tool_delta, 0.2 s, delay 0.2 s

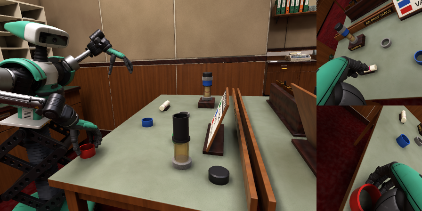R -299 342 668, 0 100 -2, 41 1 91, 52, tips 15 13 124, 21 79 125, 4 81 125, -12 75 122, -28 77 109. L -219 102 1091, 0 100 0, -100 0 -9, 96, tips 15 12 123, 21 -106 124, 4 -106 125, -13 -107 122, -28 -104 102. Base. Camera 1171, -2 27 96, 100 6 0

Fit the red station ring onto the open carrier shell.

R492506468500500500485t501510499i499492499m500494499r500498500l500498500 L500500500
